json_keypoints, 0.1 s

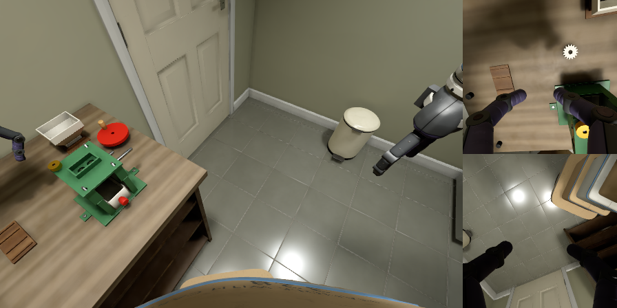R 270 -335 256, 0 0 -100, -35 94 0, 69, tips 0 -43 146, 0 42 147. L 422 466 173, -3 7 -100, 69 -72 -8, 34, tips 0 25 146, 0 -25 147. Base. Camera 90 -9 571, 59 -8 -80, -13 -99 0
{"right": {"points": [270.5, -334.3, 376.2, 285.9, -376.2, 256.4, 255.0, -293.0, 256.1], "thumb": [0.0, -42.9, 145.8], "index": [0.0, 42.4, 146.8]}, "left": {"points": [425.9, 456.9, 292.3, 440.5, 446.5, 170.7, 403.6, 485.2, 174.8], "thumb": [0.0, 25.4, 146.1], "index": [0.0, -24.8, 146.5]}, "base": [0.0, 0.0, 0.000]}

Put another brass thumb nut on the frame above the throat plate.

{"right": {"points": [270.5, -334.3, 376.3, 285.8, -376.2, 256.4, 255.0, -293.2, 256.2], "index": [0.0, 42.1, 146.8]}, "left": {"points": [420.6, 506.2, 277.7, 434.9, 509.7, 155.7, 391.8, 541.0, 163.4], "thumb": [0.0, 25.2, 146.1], "index": [0.0, -24.9, 146.5]}}
